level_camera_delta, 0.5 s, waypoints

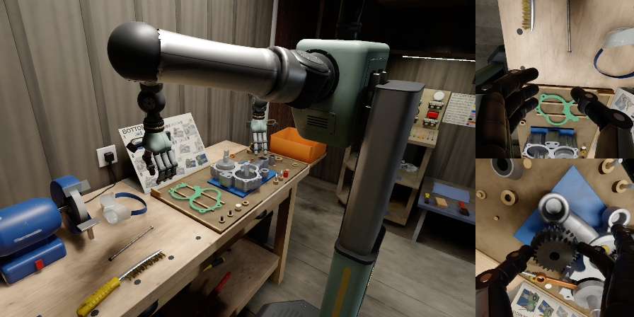R 115 482 1252, 1 100 0, 19 0 -98, 57, tips 0 -39 145, 23 78 145, 0 36 146, -23 78 145. L -236 400 762, 1 100 0, -79 1 61, 42, tips 0 31 144, 23 -30 146, 0 -29 146, -23 -29 146. Base. Camera 632, 2 40 92, 100 -4 0

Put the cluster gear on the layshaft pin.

R466473404499427500485t500521496i500500500m500469492r500500500 L500501499500500500501t500501500i500500500m500500500r500500500 B500500500
